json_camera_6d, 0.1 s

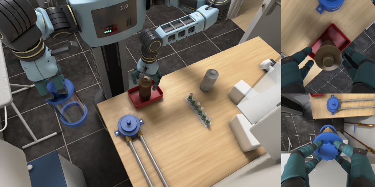R -226 -19 519, 0 51 86, 41 78 -47, 23, tips 19 -20 130, 19 20 130, -19 22 130, -19 -21 130. L 24 -51 872, -6 63 78, -94 -30 18, 73, tips 19 45 131, 19 -44 131, -19 -44 131, -19 44 131. Base. Camera 830, 1 -52 -86
{"right": {"position": [-0.226, -0.019, 0.519], "rotation": [0.913, -0.349, 0.214, 0.409, 0.784, -0.467], "gripper": 0.023, "thumb": [0.019, -0.020, 0.130], "index": [0.019, 0.020, 0.130], "middle": [-0.019, 0.022, 0.130], "ring": [-0.019, -0.021, 0.130]}, "left": {"position": [0.024, -0.051, 0.872], "rotation": [-0.346, 0.717, -0.605, -0.936, -0.303, 0.177], "gripper": 0.073, "thumb": [0.019, 0.045, 0.131], "index": [0.019, -0.044, 0.131], "middle": [-0.019, -0.044, 0.131], "ring": [-0.019, 0.044, 0.131]}, "base": [0.000, 0.000, 0.000]}

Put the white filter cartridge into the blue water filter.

{"right": {"position": [-0.226, -0.020, 0.518], "rotation": [0.913, -0.349, 0.213, 0.409, 0.784, -0.467], "gripper": 0.008, "thumb": [0.018, 0.004, 0.121], "index": [0.021, -0.017, 0.108], "middle": [-0.017, -0.016, 0.109], "ring": [-0.017, 0.017, 0.107]}, "left": {"position": [0.030, -0.083, 0.833], "rotation": [-0.347, 0.719, -0.602, -0.936, -0.303, 0.178], "gripper": 0.075, "thumb": [0.019, 0.045, 0.131], "index": [0.019, -0.046, 0.131], "middle": [-0.019, -0.046, 0.131], "ring": [-0.019, 0.045, 0.131]}, "base": [0.000, 0.000, 0.000]}
